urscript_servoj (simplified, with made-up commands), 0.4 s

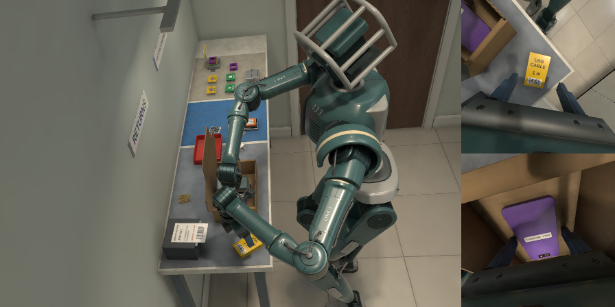R joints 83 -12 -108 67 -93 92 -9, 416 63 18, 0 -33 -94, 100 -1 0, 89. L joints 52 62 -54 113 -95 99 -101, 379 284 86, -14 -9 -99, -54 84 0, 79. Torso joints 393. Base. Camera 228 1121 1285, 12 -70 -70, -99 -4 -13
right: servoj([1.4493, -0.2098, -1.8770, 1.1639, -1.6268, 1.5994, -0.1591])
right: rq_move(50)
left: servoj([0.9080, 1.0903, -0.9487, 1.9699, -1.6640, 1.7349, -1.7707])
left: rq_move(72)
set_torso([0.393])
set_base([0.000, 0.000, 0.0000])

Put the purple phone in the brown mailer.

right: servoj([1.4651, -0.2060, -1.8664, 1.1758, -1.6165, 1.6131, -0.1569])
right: rq_move(48)
